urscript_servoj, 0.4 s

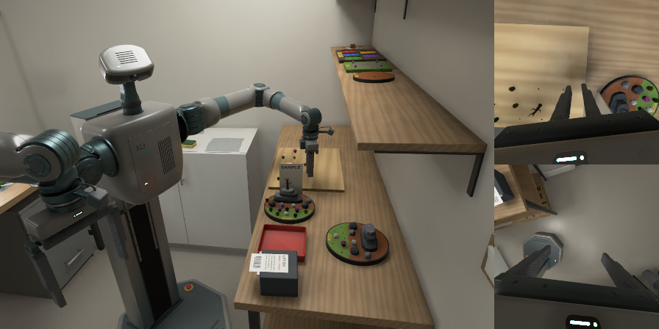R joints -9 120 20 117 -60 85 -147, 433 -443 322, 0 0 -100, 0 -100 0, 128. L joints 96 86 -103 110 88 -83 57, 452 559 81, 0 0 -100, 55 -84 0, 25. Torso joints 717. Base. Camera 975 -660 780, -52 73 -44, 83 55 -6
servoj([-0.1508, 2.0889, 0.3451, 2.0503, -1.0392, 1.4755, -2.5574]) # right
rq_move(0) # right
servoj([1.6729, 1.5078, -1.7913, 1.9258, 1.5342, -1.4505, 0.9966]) # left
rq_move(205) # left
set_torso([0.717])
set_base([0.000, 0.000, 0.0000])

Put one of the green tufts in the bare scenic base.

servoj([-0.1543, 2.0912, 0.3462, 2.0482, -1.0392, 1.4743, -2.5584]) # right
servoj([1.6483, 1.7847, -1.8171, 2.2065, 1.4542, -1.4376, 1.0365]) # left
set_base([0.000, 0.000, -0.0003])
